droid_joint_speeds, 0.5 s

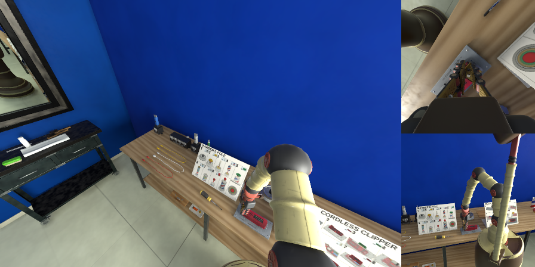R joints 23 13 49 98 -1 19 -110, 442 -172 67, 0 0 -100, 100 -4 0, 14. Torso joints 306. Base. Camera 63 175 1014, 80 -13 -59, -16 -99 0

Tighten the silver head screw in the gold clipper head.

[0.00, 0.00, 0.00, 0.00, 0.00, 0.00, -0.06, 1.00, 0.000, 0.000, 0.000, 0.000]
